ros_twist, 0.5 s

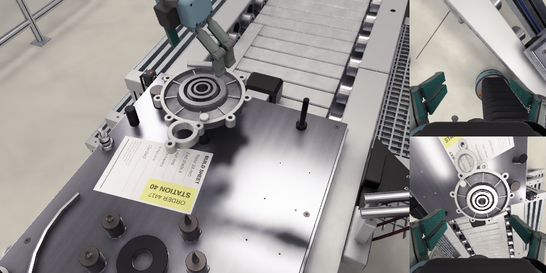R 352 -578 1089, -16 -8 -98, 47 -88 -1, 120. L 552 212 954, 0 0 -100, 0 -100 0, 120. Camera 478 -59 1480, -14 -63 -76, -95 31 -8

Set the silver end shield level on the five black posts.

finished: true
